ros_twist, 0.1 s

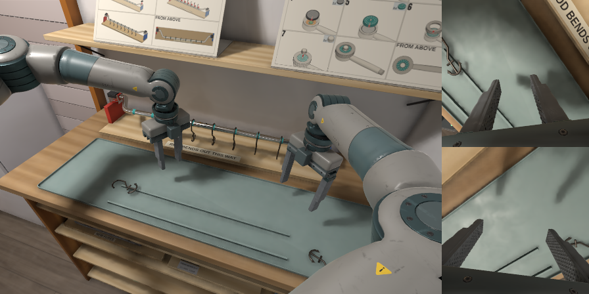R 716 -355 86, -5 1 -100, -56 -83 2, 107. L 649 40 86, 1 6 -100, 93 -36 -1, 50. Base. Camera 213 -340 599, 71 33 -63, 45 -89 3

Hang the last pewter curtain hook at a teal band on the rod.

right_twist: {linear: {x: -0.215, y: -0.197, z: -0.065}, angular: {x: 0.13, y: 0.29, z: 0.63}}
right_gripper: {position: 0.116}
left_twist: {linear: {x: -0.183, y: 0.226, z: -0.061}, angular: {x: 0.28, y: -0.10, z: 0.41}}
left_gripper: {position: 0.050}
cmd_vel: {linear: {x: 0.000, y: 0.000}, angular: {z: 0.00}}
